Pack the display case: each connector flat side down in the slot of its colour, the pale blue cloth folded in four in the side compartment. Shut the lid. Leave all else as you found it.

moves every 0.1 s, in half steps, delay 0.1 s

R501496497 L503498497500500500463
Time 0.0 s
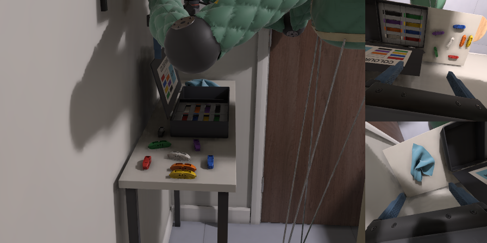C521 R509590738500600500479500402110e626578760 L483577599500600500479500402110e506546478

R501496497 L511500490500496500500e499492496
L524506479500488500460e501476478
L529524468500480500460e511482466
R503496497 L524552462500476500460
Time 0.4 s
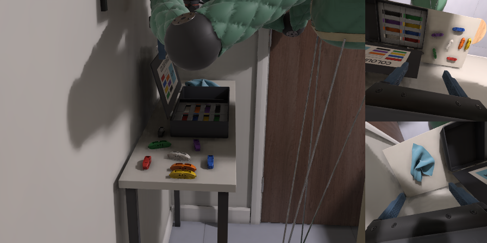C521 R509590739500600500479500402110e626578760 L485578598500600500483500402087e506544475

L513576464500474500471
L497590467502474499500
L485596471502476499500
L482598474500478500500
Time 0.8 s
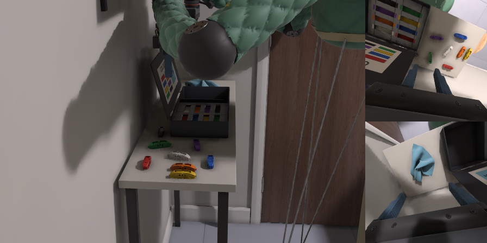C521 R509589738500600500479500402110e626578760 L486595590501600500503500400040e513547468

L480598475501480502500
L480598475501480502500
L480594475501480502500
L483590476501482502500
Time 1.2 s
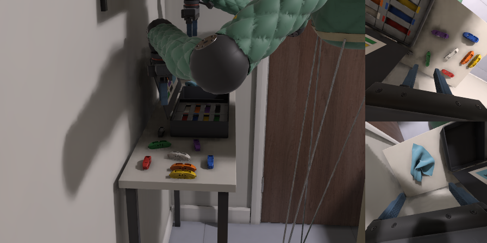C521 R509590739500600500479500402110e626578760 L482615586500600500517500402040e519553465

L484576480501484502500
L490554484500488500500
L492530490
L498514494
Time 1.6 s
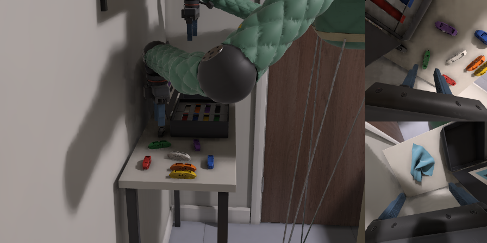C521 R509589738500600500479500402110e626578760 L479630582500600500527500404040e522558465

hold
hold
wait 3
L503496497
hold
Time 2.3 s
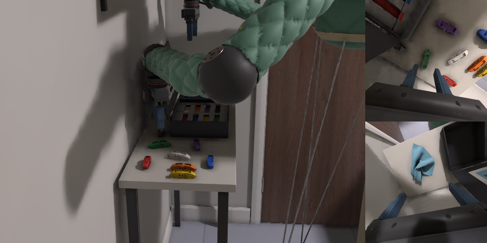C521 R509590738500600500479500402110e626578760 L478631582500600500527500404040e523559465

L503496497
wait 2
L501522497500498500492
L499544498
L499558498
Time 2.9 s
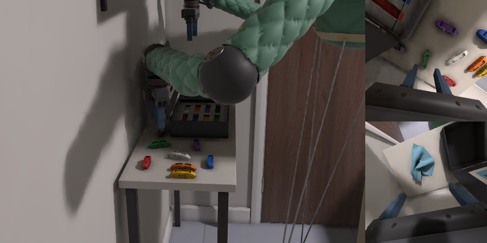C521 R509590738500600500479500402110e626578760 L479631582500600500528500404040e523559465

L500554500501500502500
L504550499
L504540499
L501522497
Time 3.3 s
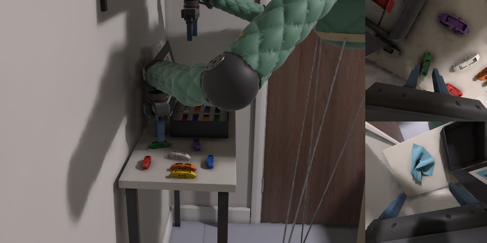C521 R509590738500600500479500402110e626578760 L479644582500600500528500404032e525563467

hold
hold
L501498497500500500468
hold
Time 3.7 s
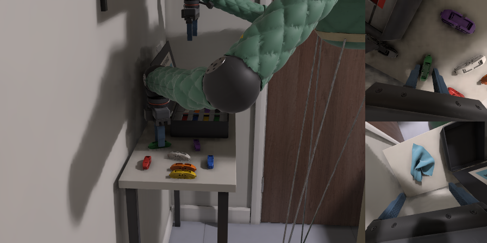C521 R509590738500600500479500402110e626578760 L479647582500600500528500404032e525564467

hold
hold
L501492497
L501472497
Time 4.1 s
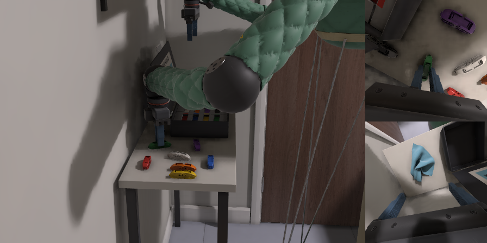C521 R509590738500600500479500402110e626578760 L478647582500600500528500404017e525564468

L502446499
L510418503
L520404508500498500500
L535426515500486500500
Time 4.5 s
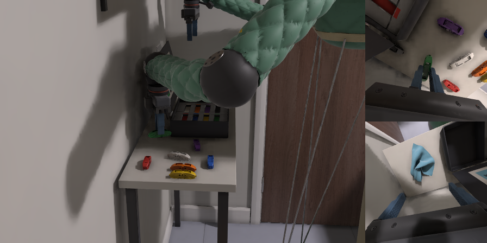C521 R509590738500600500479500402110e626578760 L479635582499600500528500404017e524561466

L546452522500474500500e503514509
L559478528502466499500
L569490533502462499500
L577498536500460500500
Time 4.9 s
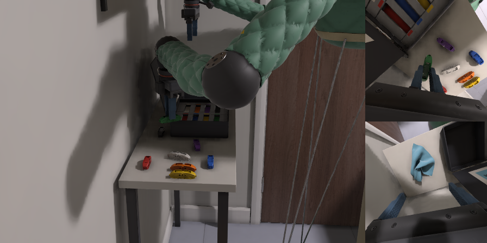C521 R509590739500600500479500402110e626578760 L490626587500600500546501411017e524562466

L575498539500460500500
L574498541500460500500
L570496541500460500500
L563498539500460500500
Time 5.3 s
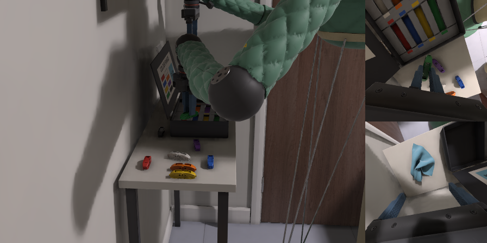C521 R509590738500600500479500402110e626578760 L505626596499600500569501428017e528570471

L559498540501460497500
L550498539500460500500
L546498541500460500500
L542498540500460500500
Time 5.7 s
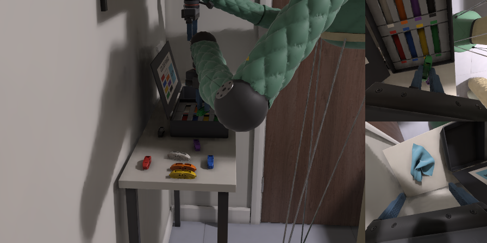C521 R509590738500600500479500402110e626578760 L516626604500600500587500451017e531579478

L536500536500460500500
L530502532500462500500e506530540
L524504525500464500500e492512531
L517504517501472502500e482498521
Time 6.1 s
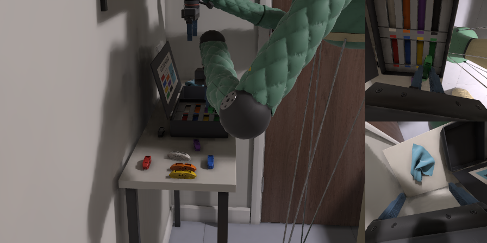C521 R509590739500600500479500402110e625578760 L523626611500600500597500474017e535588487

L514504514500480500500e482494515
L515510514502490499500e478490514
L516514515e483494517
L513520512
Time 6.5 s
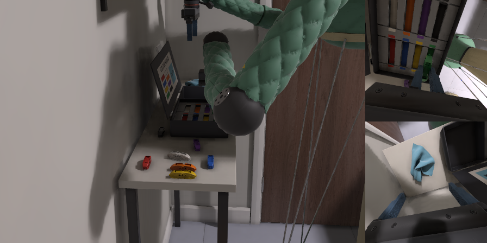C521 R509590738500600500479500402110e625578760 L526629615500600500599500490017e532587490

L508522506
L504516501
L504506499
hold
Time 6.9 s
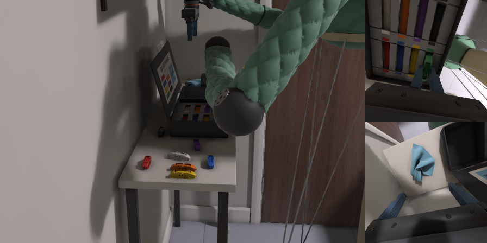C521 R509590739500600500479500402110e625578760 L527633617500600500599500489017e532587491

L501498497
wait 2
L501508497
L501520497
L501526497
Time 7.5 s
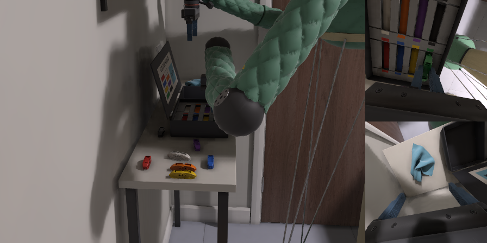C521 R509590738500600500479500402110e625578760 L527633617500600501599500489017e532588491

L499522498
hold
L501504497
hold
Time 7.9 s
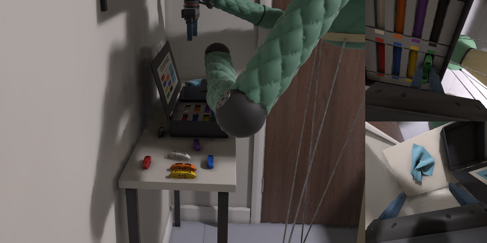C521 R509589738500600500479500402110e625578760 L527638617500600500599500489017e533588491

hold
L502500493
L500498489
hold
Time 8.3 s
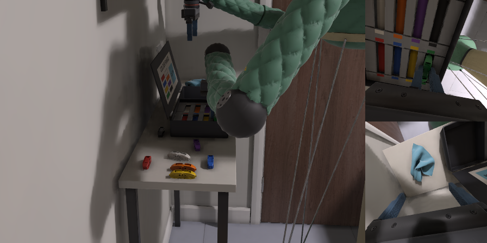C521 R509590738500600500479500402110e625578760 L527638617500600501599500489017e533588491

L500500489
hold
hold
L500500489
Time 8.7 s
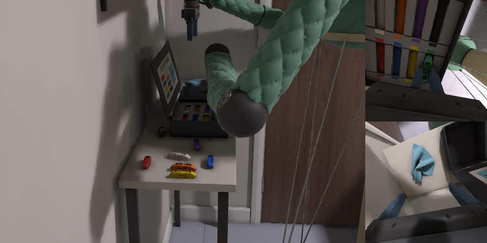C521 R509590739500600500479500402110e625579760 L527638617500600502599500489017e533588490

L502498487
L502500487
hold
hold
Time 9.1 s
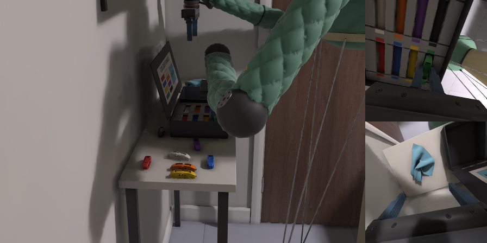C521 R509590738500600500479500402110e625579760 L527638616500600502599500489017e534588489

hold
L502500493496500499514
L502500493496500499511
L502500493498500501500
hold
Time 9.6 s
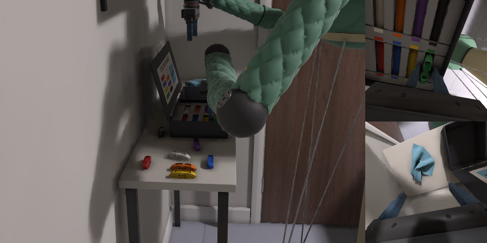C521 R509590738500600500479500402110e625579760 L527638615500600500599500489031e533588489

L501484497
L501460497
L490446478500496500512
L474452446500490500500
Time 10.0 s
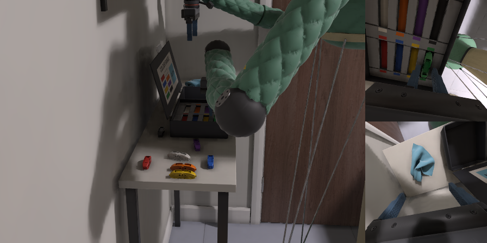C521 R509590738500600500479500402110e625578760 L527634615500600500599500489028e532587489

L458472413500486500500
L454492400500484500500
L452504394499484498500
L452508400500484500500
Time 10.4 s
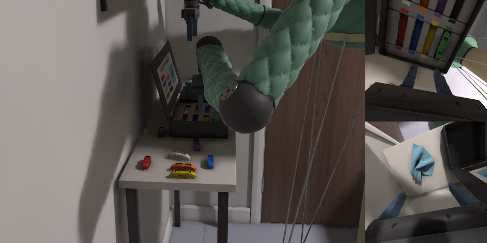C521 R509589738500600500479500402110e625579760 L518629598500600500600500499040e534579475

L456508412498486501500
L468504433498490501500
L481502460500494500500
L491500480
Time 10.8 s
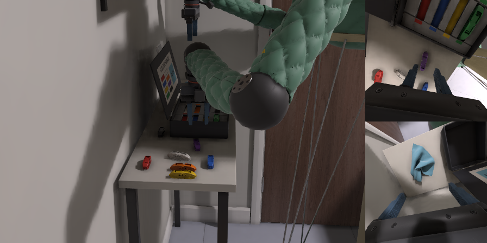C521 R509589738500600500479500402110e626578760 L509631582500600499600500508040e538571461

hold
hold
hold
L501522496500498500492
L501544496
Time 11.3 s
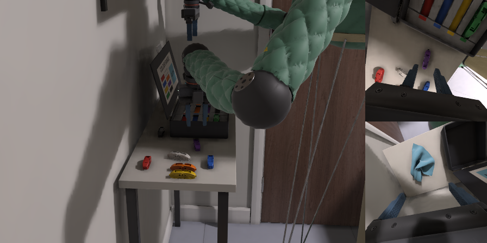C521 R509590738500600500479500402110e626578760 L508631581500600500600500509040e539570459

L501556496
L497554497
L499548496
L501540497
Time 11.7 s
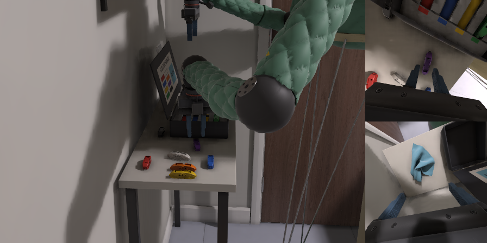C521 R509589738500600500479500402110e626578760 L508642580500600500600500510032e541573459

L504524499
hold
hold
L501496497500498500468
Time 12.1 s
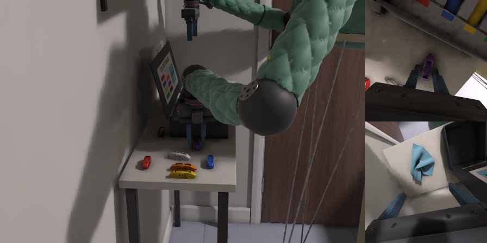C521 R509590738500600500479500402110e626578760 L508648580500600500600500509032e542575460

hold
hold
hold
L501494497
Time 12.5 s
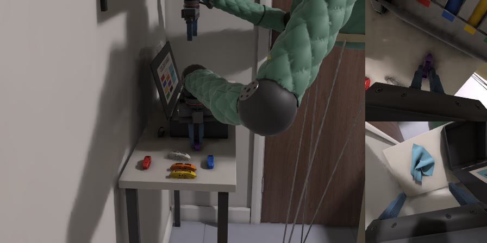C521 R509590738500600500479500402110e626578760 L508647580500600499599500510017e542575460

L501474497
L500446500
L503420508
L508406523500502500500
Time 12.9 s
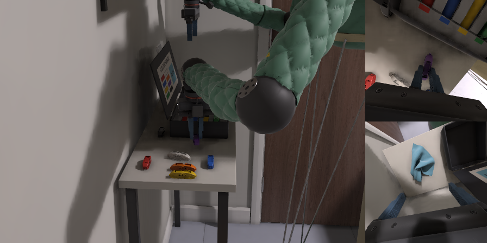C521 R509590738500600500479500402110e626578760 L508640581500600500599500510017e541573460

L513422555500506500500
L516450588500510500500
L521480607500510500500e460548601
L521490613500510500500e463550611
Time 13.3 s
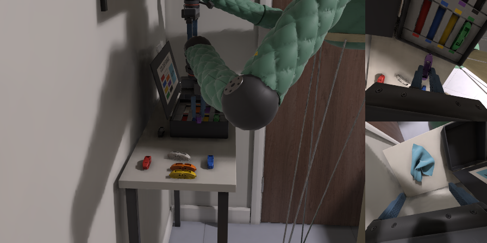C521 R509589738500600500479500402110e626578760 L510627594500600500600500506017e534574467

L525496610500510500500
L523496613500512500500
L522496609501510502500
L524498608502510499500
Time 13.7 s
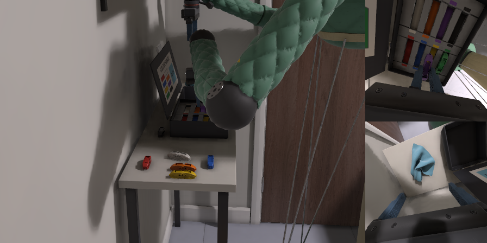C521 R509590739500600500479500402110e626578760 L515626618500600499600500498017e527583490

L520498599502510499500
L518500587500512500500e455490588
L514502563501508502500e458480566
L508504540503504501500
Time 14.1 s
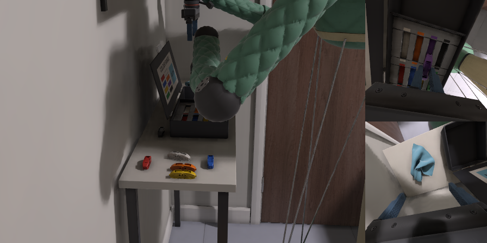C521 R509590739500600500479500402110e625578760 L519627637500600499600500490017e521586511

L508512529502502499500
L508516523
L505520515
L503522509
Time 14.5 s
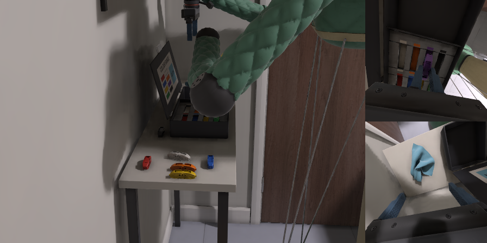C521 R509589738500600500479500402110e625578760 L521630644500600500599500489017e519585518

L501516504
L502506499
hold
hold
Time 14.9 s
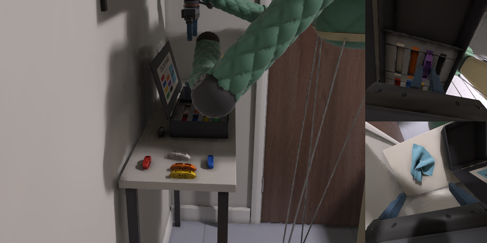C521 R509590739500600500479500402110e625578760 L521633645500600500599500489017e520586519

hold
L499504492
L498512488
L500516489
L502514493
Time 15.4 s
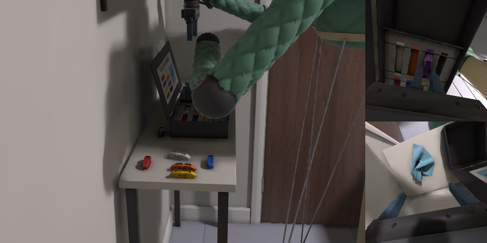C521 R509590738500600500479500402110e625578760 L521634644500600500599500489017e520586518

L501514496
L501514497
L501510497
hold
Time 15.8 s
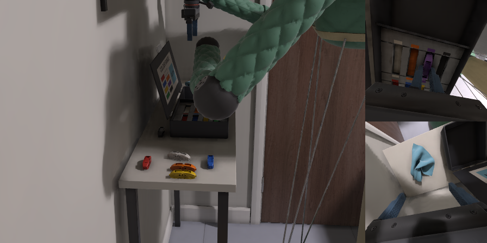C521 R509589738500600500479500402110e625578760 L520638643500600500599500489017e521587517

hold
L501502497500500500515
L501502497500500500511
hold
hold
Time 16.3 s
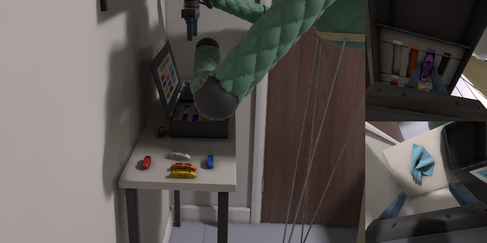C521 R509590738500600500479500402110e625578760 L520639643500600500599500489032e521587517

L503484497
L503462497
L501446485500496500500
L499446467500488500500
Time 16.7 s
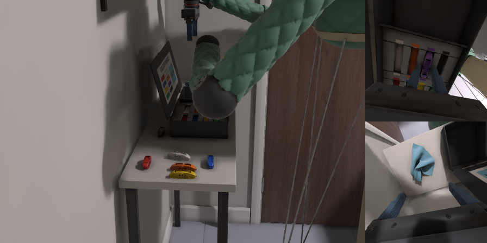C521 R509590738500600500479500402110e625578760 L521634643500600500599500489028e520586517

L496458442500478500504
L496478423500468500500e523504434
L494492411500462500500e534506424
L495498408500462500500e538502421
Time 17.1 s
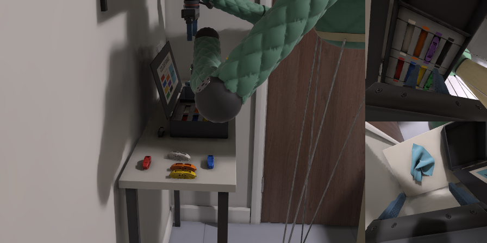C521 R509590738500600500479500402110e625578760 L519627630500600500600500507032e522585507

L492498405500462500506
L492500405500462500500
L488500407500462500500
L483502406500462500500
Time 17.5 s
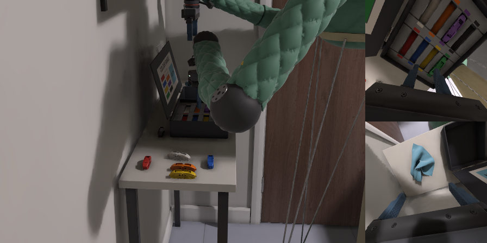C521 R509589738500600500479500402110e626578760 L517627612500600500594500534038e530584489

L478502404500462500500
L473502408500462500500
L466504406498462501505
L461506408498462501500
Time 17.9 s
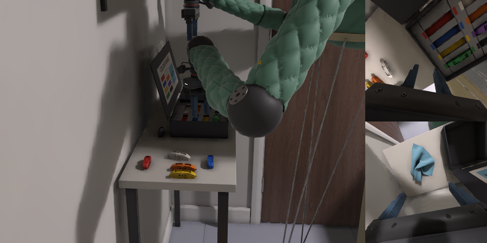C521 R509589738500600500479500402110e626578760 L511628593500600500581500558038e538580471

L459506410500462500500
L458506411500462500500
L458506411500464500497
L458506413501464502500
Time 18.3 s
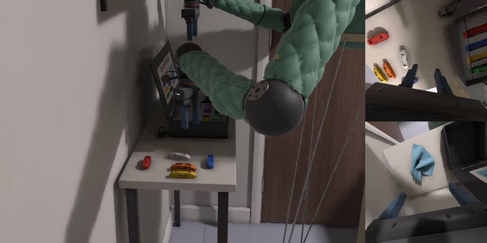C521 R509590738500600500479500402110e626578760 L504630577500600500565500576043e545574457

L465504425501468502500
L473502442500476500500
L485502465500486500500
L492500484
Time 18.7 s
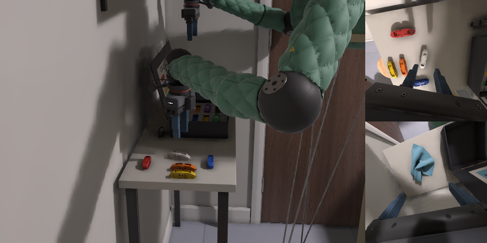C521 R509589738500600500479500402110e626578760 L495631561500600500546500589040e550568448

L498498494
hold
hold
L502498499500498500500
hold
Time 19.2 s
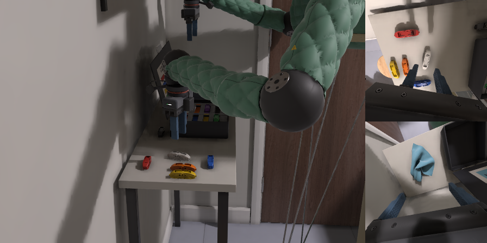C521 R509590738500600500479500402110e626578760 L494631560500600500545500590040e551567446

hold
L502520499500502500492
L500544500
L501556502
